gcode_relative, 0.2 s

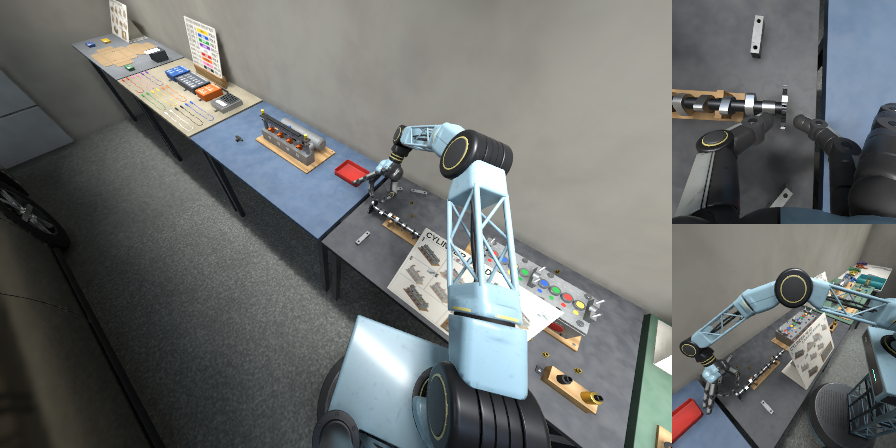R 776 308 96, -46 18 -87, 35 94 0, 25, tips 0 -26 175, 30 122 159, 0 23 178, -30 124 157. Base. Camera 8 229 937, 54 20 -82, 35 -94 0

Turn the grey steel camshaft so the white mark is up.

G91 G1 X2.6 Y-0.6 Z13.4 A-1.5 B-3.3 C0.0 S25.7
